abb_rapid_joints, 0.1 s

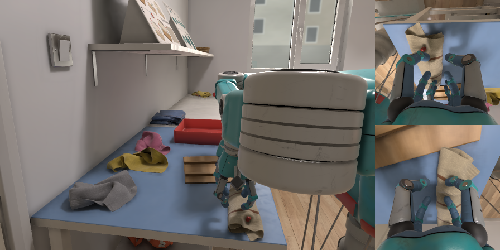R joints 91 33 -78 111 88 -84 -35, 371 -36 37, 0 1 -100, -67 75 0, 43, tips 0 -28 123, 28 0 123, 0 28 123, -29 0 123. L joints 92 52 -80 124 -87 71 132, 365 96 63, -1 -18 -98, 74 66 -13, 44, tips 0 28 123, 29 0 123, 0 -29 123, -28 0 123. Torso joints 298. Base. Camera 405 646 371, 12 -96 -24, -99 -13 0
T_ROB_R: MoveAbsJ [91.5,32.6,-78.3,110.6,87.9,-83.9,-35.4], vmax, fine, tool0;
T_ROB_R: g_MoveTo 43.3;
T_ROB_R: Set_thumb [0.0,-28.5,123.0];
T_ROB_R: Set_index [28.3,0.0,123.5];
T_ROB_R: Set_middle [0.0,28.2,123.2];
T_ROB_R: Set_ring [-28.8,0.0,123.2];
T_ROB_L: MoveAbsJ [92.1,52.2,-79.6,123.9,-87.5,70.8,132.5], vmax, fine, tool0;
T_ROB_L: g_MoveTo 43.7;
T_ROB_L: Set_thumb [0.0,28.4,122.8];
T_ROB_L: Set_index [28.7,0.0,123.1];
T_ROB_L: Set_middle [0.0,-28.8,123.4];
T_ROB_L: Set_ring [-28.1,0.0,123.2];
Set_torso [298.0];
Set_base [0.0,0.0,0.0];

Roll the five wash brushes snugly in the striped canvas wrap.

T_ROB_R: g_MoveTo 43.2;
T_ROB_R: Set_thumb [0.0,-28.2,123.7];
T_ROB_R: Set_index [28.4,0.0,123.5];
T_ROB_R: Set_middle [0.0,28.3,123.2];
T_ROB_R: Set_ring [-29.2,0.0,123.5];
T_ROB_L: MoveAbsJ [89.1,56.3,-78.4,126.2,-87.5,67.5,129.8], vmax, fine, tool0;
T_ROB_L: Set_thumb [0.0,28.5,122.8];
T_ROB_L: Set_index [29.0,0.0,123.5];
T_ROB_L: Set_middle [0.0,-28.7,123.4];
T_ROB_L: Set_ring [-28.4,0.0,123.3];
Set_base [0.1,0.0,0.0];
